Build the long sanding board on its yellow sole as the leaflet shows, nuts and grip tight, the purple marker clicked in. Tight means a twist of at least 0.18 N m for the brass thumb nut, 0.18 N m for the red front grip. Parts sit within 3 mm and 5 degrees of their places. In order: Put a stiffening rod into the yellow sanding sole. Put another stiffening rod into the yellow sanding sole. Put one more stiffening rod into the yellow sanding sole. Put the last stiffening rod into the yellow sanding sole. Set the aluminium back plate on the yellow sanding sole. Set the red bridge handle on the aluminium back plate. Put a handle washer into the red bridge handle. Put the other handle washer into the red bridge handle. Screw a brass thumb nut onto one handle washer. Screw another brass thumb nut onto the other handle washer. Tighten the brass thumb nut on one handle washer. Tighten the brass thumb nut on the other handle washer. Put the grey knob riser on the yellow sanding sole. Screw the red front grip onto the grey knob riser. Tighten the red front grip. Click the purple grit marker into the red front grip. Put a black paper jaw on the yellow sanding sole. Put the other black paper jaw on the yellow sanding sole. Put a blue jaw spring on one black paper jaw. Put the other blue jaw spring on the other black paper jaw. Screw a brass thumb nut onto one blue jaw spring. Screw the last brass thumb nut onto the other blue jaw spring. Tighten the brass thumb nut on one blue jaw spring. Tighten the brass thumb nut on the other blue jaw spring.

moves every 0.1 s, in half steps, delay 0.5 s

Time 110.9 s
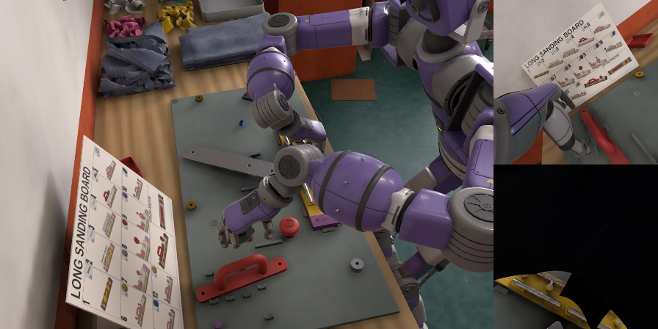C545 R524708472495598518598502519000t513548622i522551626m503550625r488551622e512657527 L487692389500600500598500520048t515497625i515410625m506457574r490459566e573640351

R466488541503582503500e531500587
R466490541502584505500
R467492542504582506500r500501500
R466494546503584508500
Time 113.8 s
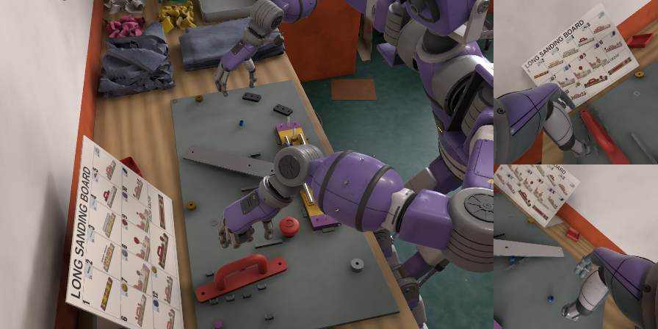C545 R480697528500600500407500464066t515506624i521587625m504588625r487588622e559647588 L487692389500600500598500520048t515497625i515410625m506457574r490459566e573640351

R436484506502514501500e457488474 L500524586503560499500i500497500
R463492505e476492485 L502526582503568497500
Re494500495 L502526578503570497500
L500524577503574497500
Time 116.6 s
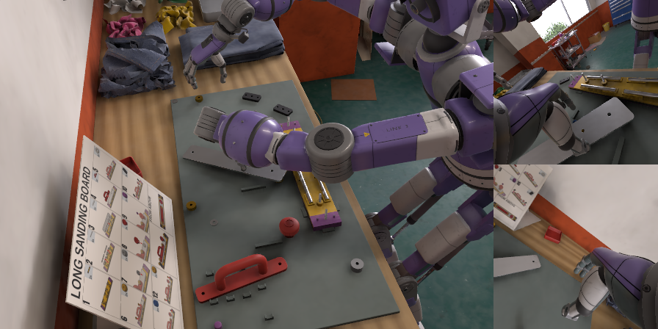C545 R459691530500600501402500480066t515506624i521587625m504588625r487588622e544644580 L487716476509600502457506410045t515494625i515412626m506457574r490459566e531662417

hold
hold
hold
hold
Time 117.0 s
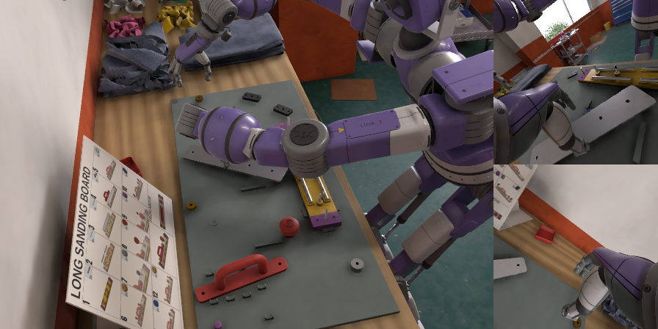C545 R446692535500600500402500480066t515506624i521587625m504588625r487588622e533644583 L475716480510600502458506410045t515494625i515412626m506457574r490459566e520661421

hold
hold
hold
hold
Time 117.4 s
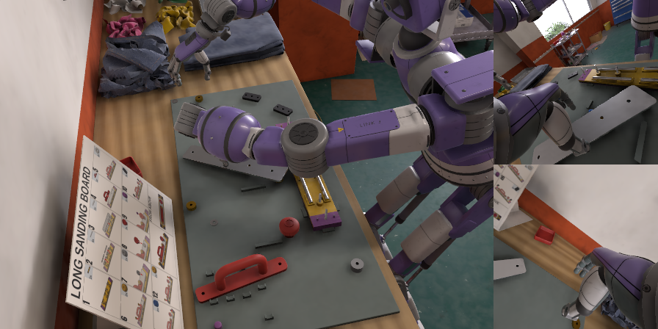C545 R447691534500600501402500480066t515506624i521587625m504588625r487588622e532644584 L475715480509600502458506410045t515494625i515412626m506457574r490459566e519661421

hold
Lt500503500i501497500m500500505r500501501
Lt500508500i502492500m499495523r500502515
Lt500514499i504489500m498473544r499489540
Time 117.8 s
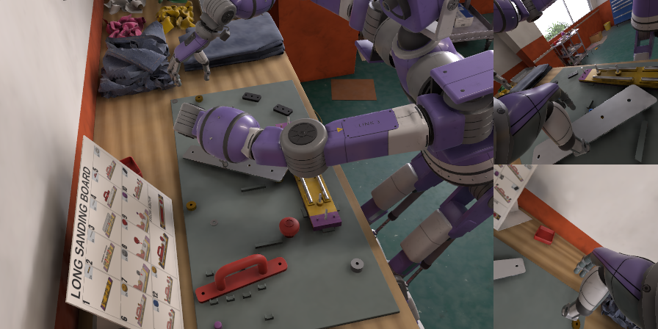C545 R447691535500600501402500480066t515506624i521587625m504588625r487588622e532644584 L475716480509600502458506410045t515494625i515412626m506457574r490459566e519661421

Lt500515498i505489499m498449545r497450553
Lm499442527r498434539
Li502494499r499445515
Lm500482500r500477500
Lr500491499
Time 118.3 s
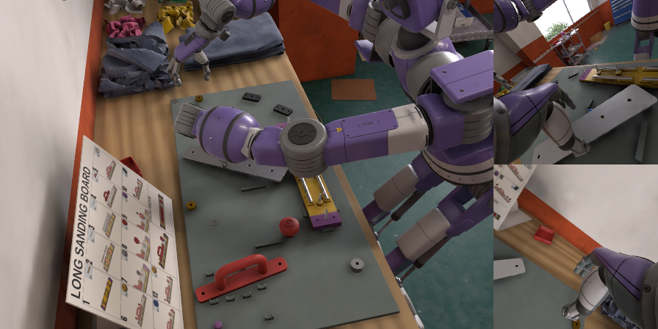C545 R447691535500600500402500480066t515506624i521587625m504588625r487588622e532644584 L475716480509600502458506410049t515497625i516408626m506457581r490461570e518661421

Lm500498500
hold
hold
hold
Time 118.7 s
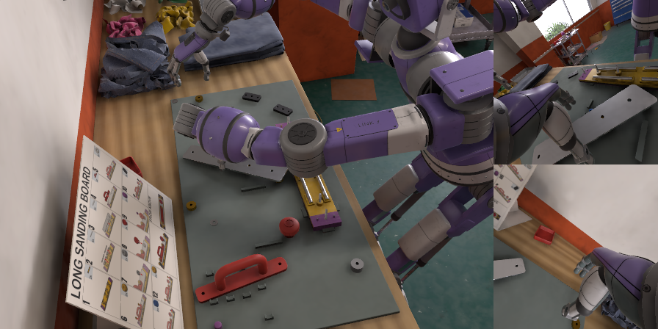C545 R447691535500600501402500480066t515506624i521587625m504588625r487588622e532644584 L475716480509600502458506410096t515512623i521397625m504399626r488402623e518661421

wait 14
L500510500t500490502i500504501m500505500r500505500
L502518501t500484502i500510501m500510500r500511500
L502524501t500484501i500512501m500512500r500511500
L502524501t500493500i500512500m500512500r500510499
L502524501t500497500i500504500m500505500r500509500
L502522501t500499500i500504500m500505500r500504500
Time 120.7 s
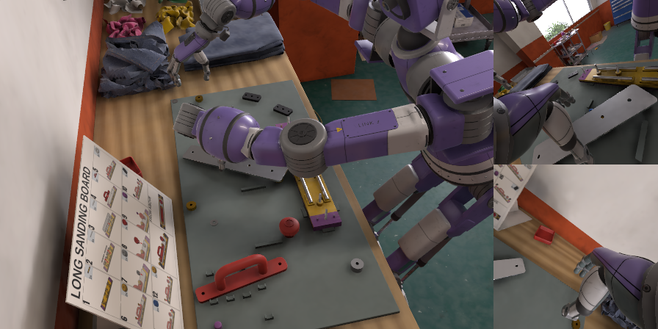C545 R447691535500600500402500480066t515506624i521587625m504588625r487588622e532644584 L475716480509600502458506410096t515512623i521395624m504393625r488393622e518661421

L502520501t500496500i501500500m499500500r500503500
L500516500t501489500i500504500m500502500
L500510500t500499500i500500499
Lt500492500i500506500m500504500r500501500
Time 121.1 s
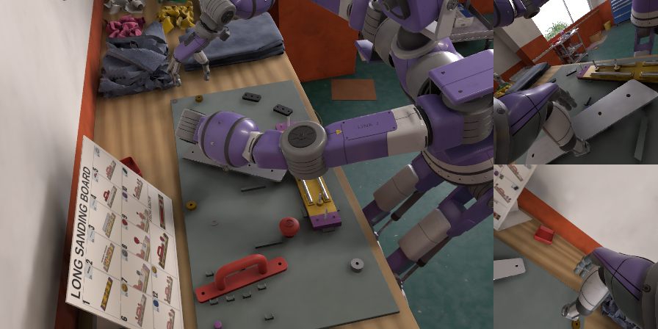C545 R447691535500600501402500480066t515506624i521587625m504588625r487588622e532644584 L475721480509600502458506410073t515496624i521409626m504407625r488406622e519664422

Lt500506500i500499500m500502500
Li500499500
Lt500502500i500503500m500502500r500503500
Lt500501500m500505500r500505500
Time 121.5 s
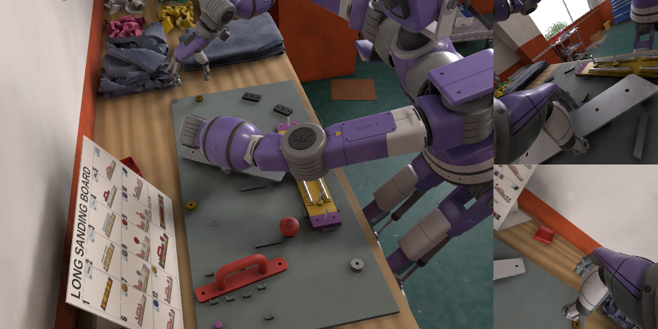C545 R447691535500600501402500480066t515506624i521587625m504588625r487588622e532644584 L476724480509600502458506410064t515490625i521411626m504409625r488410622e519666423

Lt500501500i500505500r500505500
Li500505500m500505500r500505500
Li500505500m500505500r500505500
Li500505500m500505500r500505500
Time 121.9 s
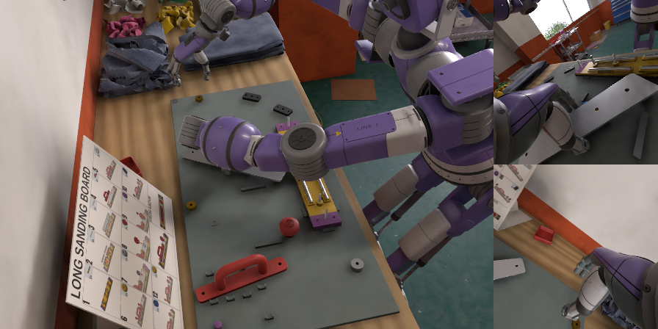C545 R447691535500600501402500480066t515506624i521587625m504588625r487588622e532644584 L476725480509600502458506410067t515494625i521412625m504412625r488411622e519666424

Li500501500m500501500r500506500
Lt500494500i500503500m500502499
Lt501485499i500507499m500504499r500502500
Lt501476497i500512498m500507498r500503499
Lt501477497r500504499
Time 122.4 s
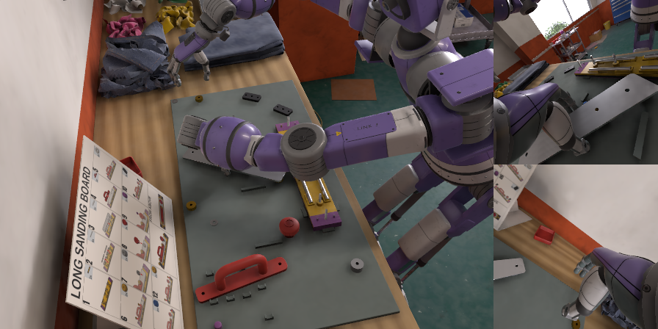C545 R447691535500600500402500480066t515506624i521587625m504588625r487588622e532644584 L476725480509600502458506410061t515494625i521419625m504418625r488418622e519666424

Lt501476497i499516498m501512498r500505499
Lm501512498
hold
L500500496500500500500t501476496
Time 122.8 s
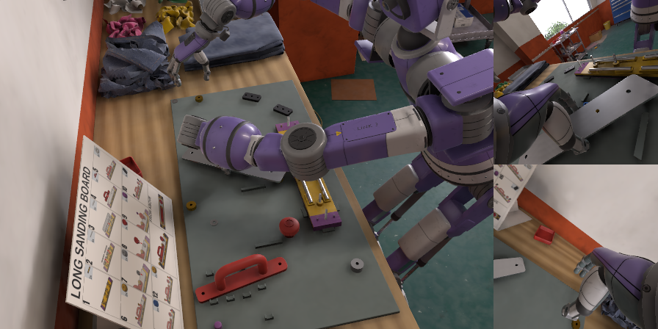C545 R447691535500600500402500480066t515506624i521587625m504588625r487588622e532644584 L476724481509600502458506410056t515491625i521421625m504419625r488421622e519666424

hold
hold
hold
hold
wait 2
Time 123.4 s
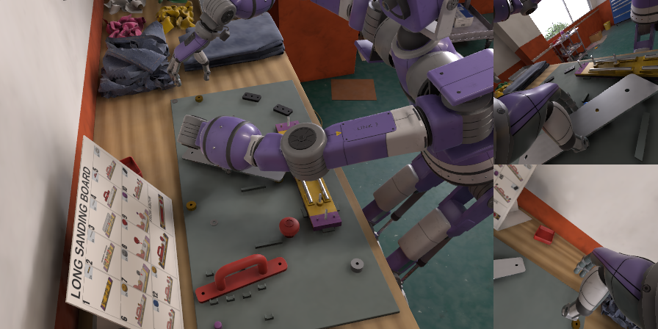C545 R447691535500600500402500480066t515506624i521587625m504588625r487588622e532644584 L476724481509600502458506410053t515489624i521422626m503420626r487421621e519666424

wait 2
L500494496
L500488496t500476496i500517497
L499476497
L500468500
L501466503i500515497m500507498
L500468500
L500478500
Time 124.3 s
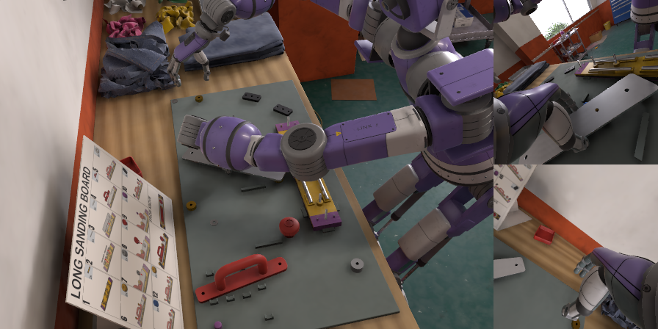C545 R447691535500600500402500480066t515506624i521587625m504588625r487588622e532644584 L476724481509600502458506410053t516489624i521421626m503420626r487421621e519666423

hold
hold
L500498500
L500496500
